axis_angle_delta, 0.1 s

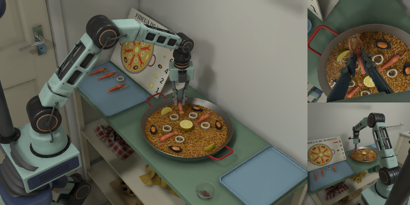R 592 -82 861, 0 1 -100, 85 -52 0, 18. Base. Camera -302 -1101 1898, 47 63 -61, 80 -59 0

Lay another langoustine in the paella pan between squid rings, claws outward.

position: 0.4 -0.9 -2.4; rotation: -0.19 -0.25 0.95 1.6; gripper: 1.3
base: 0.0 0.0 0.0
